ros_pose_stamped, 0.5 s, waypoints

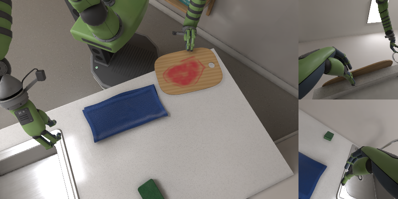R 206 -755 174, 0 0 -100, 69 -73 0, 32, tips 15 18 147, 23 65 144, 6 65 143. L 515 -191 3, 29 -96 -1, 0 1 -100, 32, tips 15 -18 147, 23 -65 144, 6 -65 144. Camera 543 -746 777, -14 31 -94, 93 38 -1
right_pose: {position: {x: 0.2062, y: -0.7550, z: 0.1738}, orientation: {x: -0.930, y: -0.369, z: -0.002, w: 0.000}}
right_gripper: {position: 0.0321}
right_thumb: {thumb_x: 0.0150, thumb_y: 0.0176, thumb_z: 0.1468}
right_index: {index_x: 0.0228, index_y: 0.0647, index_z: 0.1436}
right_middle: {middle_x: 0.0058, middle_y: 0.0647, middle_z: 0.1435}
left_pose: {position: {x: 0.5154, y: -0.1911, z: 0.0027}, orientation: {x: -0.104, y: 0.702, z: -0.697, w: 0.101}}
left_gripper: {position: 0.0322}
left_thumb: {thumb_x: 0.0148, thumb_y: -0.0176, thumb_z: 0.1465}
left_index: {index_x: 0.0229, index_y: -0.0646, index_z: 0.1436}
left_middle: {middle_x: 0.0062, middle_y: -0.0650, middle_z: 0.1436}

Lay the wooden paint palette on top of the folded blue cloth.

right_pose: {position: {x: 0.2064, y: -0.7550, z: 0.1737}, orientation: {x: -0.930, y: -0.369, z: -0.002, w: 0.000}}
right_gripper: {position: 0.0319}
right_thumb: {thumb_x: 0.0149, thumb_y: 0.0178, thumb_z: 0.1468}
right_index: {index_x: 0.0228, index_y: 0.0645, index_z: 0.1435}
right_middle: {middle_x: 0.0058, middle_y: 0.0648, middle_z: 0.1434}
left_pose: {position: {x: 0.5169, y: -0.1955, z: 0.0028}, orientation: {x: -0.102, y: 0.702, z: -0.697, w: 0.103}}
left_gripper: {position: 0.0229}
left_thumb: {thumb_x: 0.0148, thumb_y: -0.0225, thumb_z: 0.1465}
left_index: {index_x: 0.0229, index_y: -0.0596, index_z: 0.1436}
left_middle: {middle_x: 0.0062, middle_y: -0.0600, middle_z: 0.1436}
